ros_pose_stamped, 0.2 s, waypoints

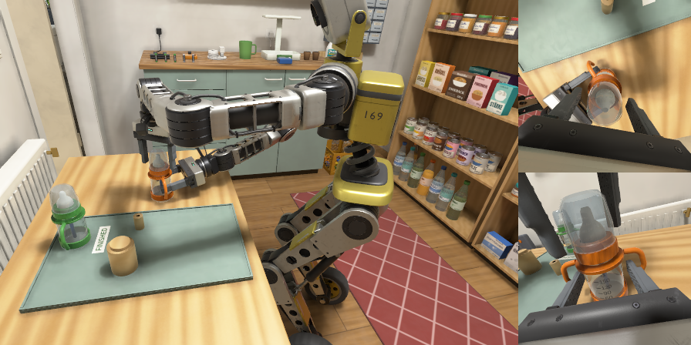R 493 241 771, 66 73 -17, 74 -67 0, 75. L 493 242 844, 0 0 -100, 100 4 0, 80. Base. Camera -34 924 1279, 26 -83 -49, -94 -33 6
right_pose: {position: {x: 0.4931, y: 0.2409, z: 0.7708}, orientation: {x: -0.699, y: -0.310, z: -0.589, w: 0.261}}
right_gripper: {position: 0.0749}
left_pose: {position: {x: 0.4931, y: 0.2423, z: 0.8438}, orientation: {x: -0.692, y: -0.722, z: -0.001, w: 0.001}}
left_gripper: {position: 0.0796}
base: {forward: 0.0000, left: 0.0000, turn_left: 0.000}

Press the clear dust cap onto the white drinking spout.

right_pose: {position: {x: 0.4843, y: 0.2313, z: 0.7735}, orientation: {x: -0.699, y: -0.310, z: -0.589, w: 0.261}}
left_pose: {position: {x: 0.4932, y: 0.2423, z: 0.8569}, orientation: {x: -0.692, y: -0.722, z: -0.001, w: 0.001}}
